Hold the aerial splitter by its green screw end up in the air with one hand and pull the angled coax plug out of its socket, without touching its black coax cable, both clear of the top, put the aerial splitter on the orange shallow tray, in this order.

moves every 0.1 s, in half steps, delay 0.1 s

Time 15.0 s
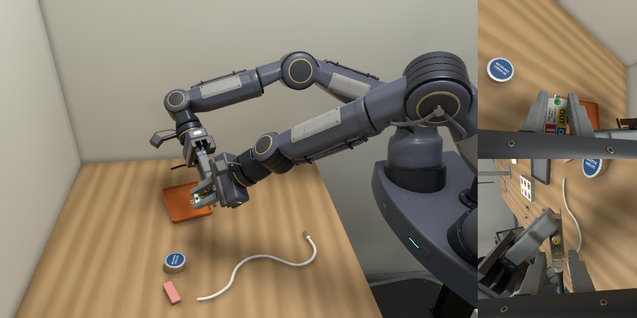C533 R481645442536553423478585548027e536595498 L471648433425564517474448581024e575565396

R502498500
hold
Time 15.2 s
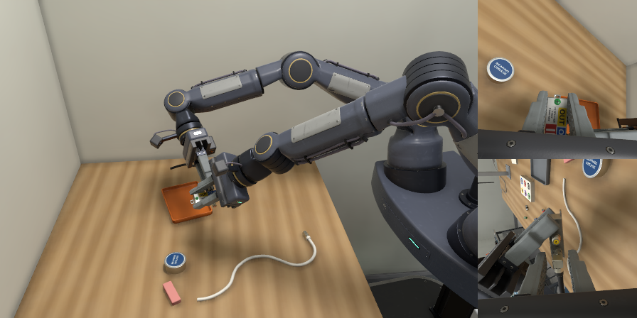C533 R481645441536553423478585548027e536595498 L471648433425564517474448581024e575565396

hold
hold
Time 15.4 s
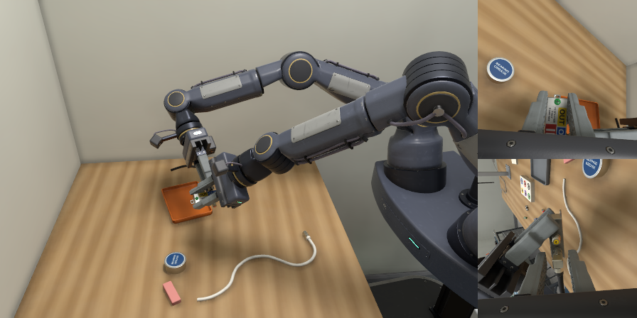C533 R481645442535553423478585548027e536595498 L471648433425564517474448581024e575565396

R504500500498500500474
hold
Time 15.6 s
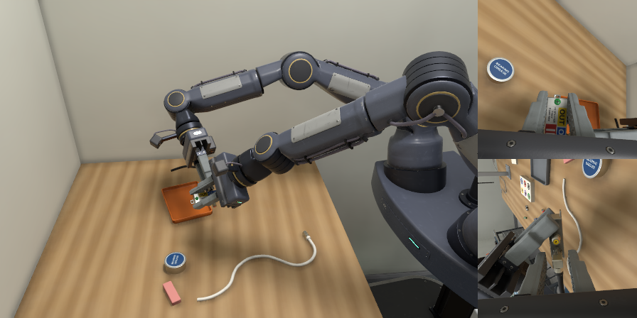C533 R481645442535553423478585548027e536595498 L471648433425564517474448581024e575565396

R502498500
hold
